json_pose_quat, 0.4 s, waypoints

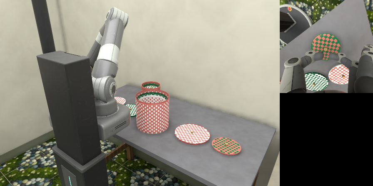R 301 405 59, 0 -1 -100, 58 81 -1, 14, tips 0 -20 158, 30 119 162, 0 17 160, -30 123 158. Base. Camera -487 -698 718, 69 60 -41, 64 -77 -3
{"arm": {"position": [0.301, 0.405, 0.059], "rotation": [0.001, -0.304, -0.953, 0.004], "gripper": 0.014, "thumb": [0.000, -0.020, 0.158], "index": [0.030, 0.119, 0.162], "middle": [0.000, 0.017, 0.160], "ring": [-0.030, 0.123, 0.158]}, "base": [0.000, 0.000, 0.000]}

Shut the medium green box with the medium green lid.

{"arm": {"position": [0.301, 0.405, 0.053], "rotation": [0.001, -0.306, -0.952, 0.002], "index": [0.030, 0.124, 0.156], "ring": [-0.030, 0.125, 0.157]}, "base": [0.000, 0.000, -0.001]}
